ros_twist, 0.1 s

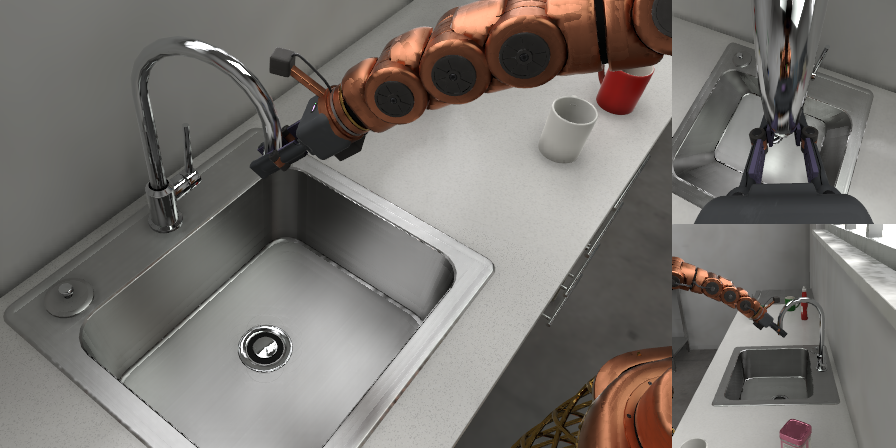R 568 -352 1125, 65 -25 -72, -36 -93 1, 22. Camera 604 276 1715, -14 -65 -75, -99 14 6

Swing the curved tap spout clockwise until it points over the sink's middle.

twist: {linear: {x: 0.068, y: 0.106, z: -0.007}, angular: {x: 0.01, y: 0.01, z: -0.05}}
gripper: {position: 0.020}
